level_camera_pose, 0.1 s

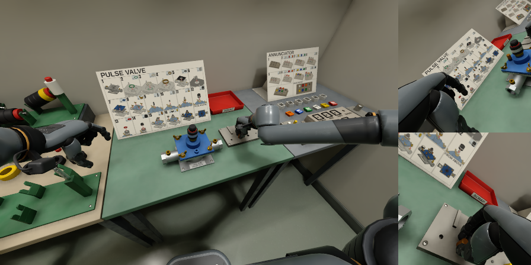R 200 496 481, 0 100 0, -15 0 99, 6, tips 17 35 123, 24 58 124, 6 57 125, -13 40 59. L -290 315 250, 3 98 19, -10 20 -98, 46, tips 17 -4 124, 27 -89 125, 6 -44 75, -13 -40 66. Base. Head -8 45. Camera 535, 0 71 71, 100 0 0
R550624370500600500485500599006t500500500i500500500m500500500r500500500 L427579312503598519490520402046t500500500i500500500m500500500r500500500 B500500500 E500500

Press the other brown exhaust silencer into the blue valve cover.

R550622370500600500485500599000t501514495i500494497m500491495r500501498
